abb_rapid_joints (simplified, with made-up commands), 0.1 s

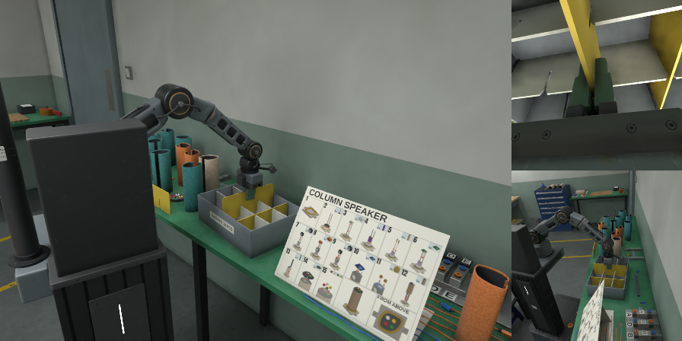R joints 88 52 79 0 49 -5, 80 -544 134, 0 1 -100, -99 -12 0, 2. Torso joints 572. Base. Camera -964 79 707, 79 -49 -36, -52 -85 2
MoveAbsJ [87.9,52.4,79.2,-0.1,48.8,-4.7], v10, fine, tool0;
g_MoveTo 2.4;
Set_torso [571.9];
Set_base [0.0,0.0,0.0];

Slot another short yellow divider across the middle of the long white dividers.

MoveAbsJ [87.9,56.4,78.2,-0.1,45.8,-4.7], v300, fine, tool0;
g_MoveTo 0.0;
Set_base [-0.2,0.0,0.0];
